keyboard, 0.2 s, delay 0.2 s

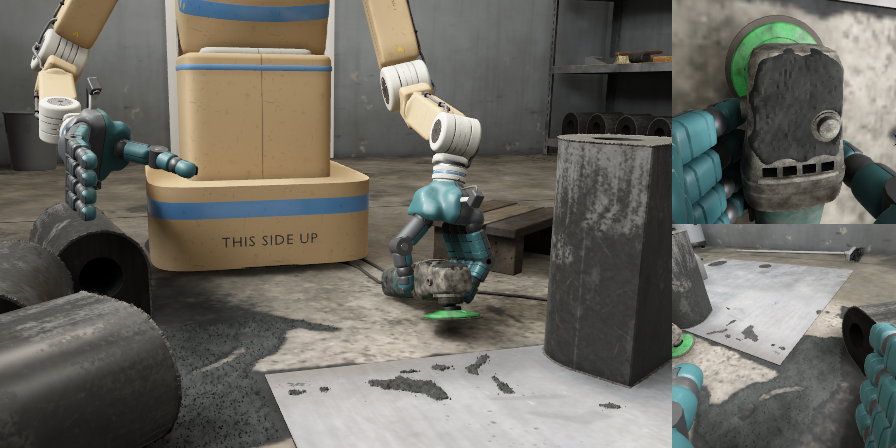R -319 145 1098, 69 29 -66, -70 7 -71, 149, tips 0 -89 182, 43 85 184, 14 85 184, -14 85 184, -43 85 184. L 175 340 1171, -14 96 -26, -93 -22 -30, 68, tips 0 51 180, 43 -42 184, 14 -42 184, -14 -42 184, -43 -42 184. Camera 408, 0 20 98, 100 -1 0

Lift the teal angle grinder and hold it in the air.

R> d27 f8 s1 i5 q6 j1 x29 thumb 0 6 0 index 0 -4 -1 middle 0 -4 -1 ring 0 -4 -1 little 0 -4 -1 L> a17 r24 w2 k1 q2 j2 x14
